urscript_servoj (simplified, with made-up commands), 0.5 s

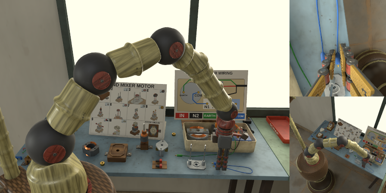R joints 24 40 28 74 -2 37 -141, 643 -277 32, 2 -3 -100, -88 -48 0, 10. Torso joints 259. Base. Camera -227 -553 792, 70 57 -44, 63 -78 -2
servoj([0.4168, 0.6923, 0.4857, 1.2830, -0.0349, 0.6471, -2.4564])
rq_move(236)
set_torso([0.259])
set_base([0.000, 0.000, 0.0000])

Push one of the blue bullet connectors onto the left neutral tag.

servoj([0.2405, 0.5179, 0.6286, 1.3198, -0.7050, 0.4872, -1.7271])
rq_move(254)
